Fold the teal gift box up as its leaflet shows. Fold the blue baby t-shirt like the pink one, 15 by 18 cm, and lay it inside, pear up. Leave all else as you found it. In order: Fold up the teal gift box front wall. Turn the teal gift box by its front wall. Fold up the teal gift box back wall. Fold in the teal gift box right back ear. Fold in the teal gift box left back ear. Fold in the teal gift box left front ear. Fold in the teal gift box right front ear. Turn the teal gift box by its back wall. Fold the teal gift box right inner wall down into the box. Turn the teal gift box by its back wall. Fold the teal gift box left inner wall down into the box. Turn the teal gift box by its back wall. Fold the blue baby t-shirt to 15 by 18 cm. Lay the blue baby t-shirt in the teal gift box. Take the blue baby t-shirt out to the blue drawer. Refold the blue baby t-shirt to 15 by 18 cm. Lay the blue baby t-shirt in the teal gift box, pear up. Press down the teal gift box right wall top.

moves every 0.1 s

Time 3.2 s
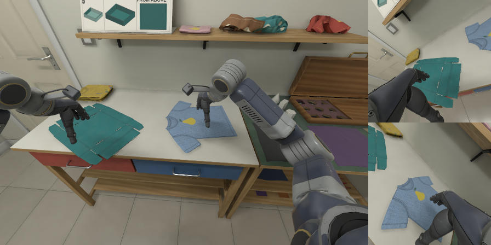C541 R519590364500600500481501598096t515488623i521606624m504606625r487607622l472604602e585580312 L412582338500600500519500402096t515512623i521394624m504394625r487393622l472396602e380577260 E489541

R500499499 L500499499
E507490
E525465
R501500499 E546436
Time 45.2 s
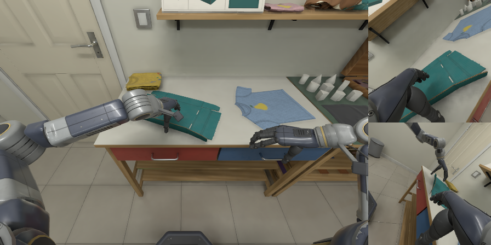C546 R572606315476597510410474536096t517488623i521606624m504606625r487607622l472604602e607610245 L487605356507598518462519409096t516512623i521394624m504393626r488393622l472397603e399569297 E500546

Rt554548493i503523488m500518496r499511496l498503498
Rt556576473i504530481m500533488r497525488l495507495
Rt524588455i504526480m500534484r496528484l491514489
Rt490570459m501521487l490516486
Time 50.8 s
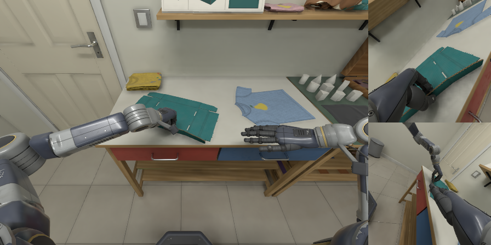C546 R572606315476597510410474536029t556604574i526641600m504653602r482645597l460621588e607611244 L486618356509598517454519414000t516464624i520450625m505451624r488453622l472451610e397576293 E500546

L492500491500509500500
L492499491500509500500
R500499499 L492499492500509500500e490492491
L492499493500509500500e488490490
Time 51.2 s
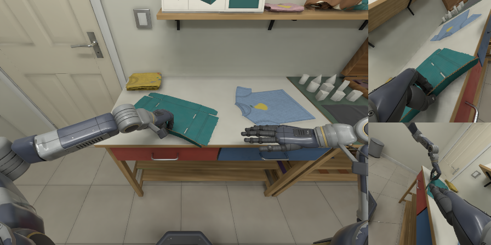C546 R572606315476597510410474536029t556604574i526641600m504653602r482645597l460621588e607610245 L482618352511598516442519421000t516464624i520449625m505451624r488454621l472451610e391574288 E500546

L491499493500509500500
L491500493499510500500
L491500493499511500500t501488496i500508497m499501500
L491500494500511500500
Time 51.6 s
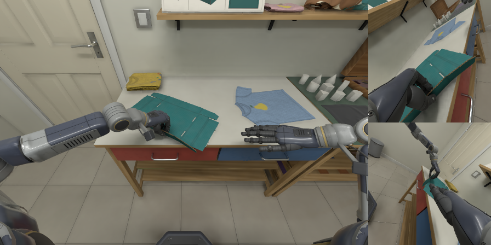C546 R572606315476597510410474536029t556604574i526641600m504653602r482645597l460621588e607610245 L479618350513598514431519431000t516464624i520449625m504451624r488454621l472451610e387570284 E500546

L491500494500510500500
L491499495500510500500
L491499496500511500500
L492500497500511500500
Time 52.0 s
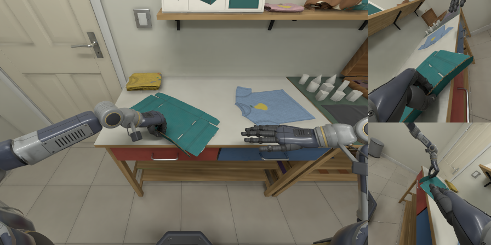C546 R572606315476597510410474536029t556604574i526642600m504653602r482645597l460621588e607610245 L475618348515598512421519442000t517463624i521449625m504451625r488454621l472451610e385571280 E500546

L492500497500511500500t499489496i499510496
L492499497500512500500
L492499498500512500500e501508499
L492499499500511500500e502506501
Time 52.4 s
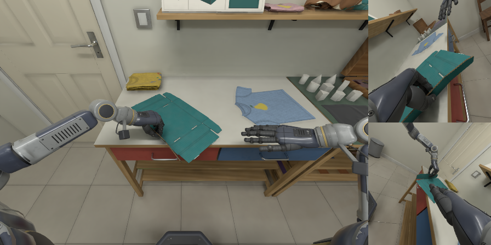C546 R572606315476597510410474536029t556604574i526642600m504653602r482645597l460621587e607610245 L472618347517598509412519457000t516464624i520449625m504451625r488454621l472451610e385575278 E500546

L493500500500511500500e503507502
L493500500500512500500
Rl500500499 L493500500500512500500
L493499502500511500500
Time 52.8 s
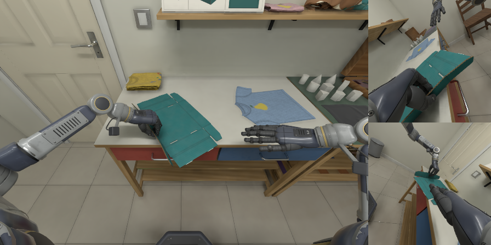C546 R572606315476597510410474536029t556604574i526642599m504653602r482645597l461620588e607610245 L469618348519598505406520472000t516464624i520449625m504451625r488454621l472451610e386578279 E500546

Rl500500499 L494499502500510501500
Rl499503496 L495500503500510501500
L495500503500511500500t498489496
L495499503500511500500
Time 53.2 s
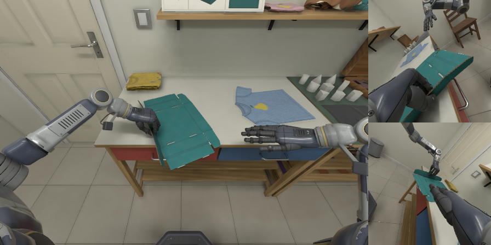C546 R572606315476597510410474536029t556604574i526642599m504653602r482645597l460620589e607610245 L466618349519598502403520488000t516464624i520449625m504451625r488454621l472451610e389580283 E500546

L495499504500510500500
L496499505500510500500e509495513
L496500505500510501500
L496500505500510501500
